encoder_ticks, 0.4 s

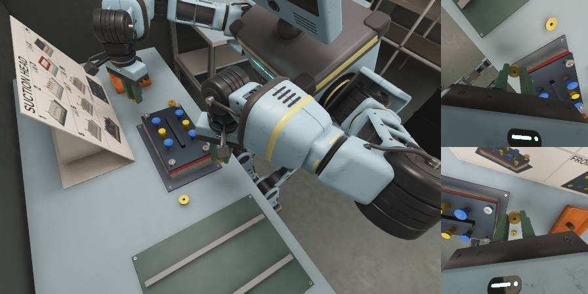R joints 134 31 -84 90 -81 101 -147, 550 -155 104, 0 0 -100, 45 -89 0, 23. L joints 152 40 -101 117 113 -88 119, 431 157 104, -1 0 -100, 71 -71 -1, 23. Torso joints 305. Base. Camera 627 440 589, -34 -50 -79, -86 50 6
3576,2404,1089,3069,1131,3201,373,23,3776,2507,904,3382,3334,1048,3407,23,305,0,0,2048

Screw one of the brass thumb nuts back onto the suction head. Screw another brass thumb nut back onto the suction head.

3574,2316,1099,3049,1130,3201,236,19,3803,2387,872,3322,3361,1100,3804,19,304,0,0,2048
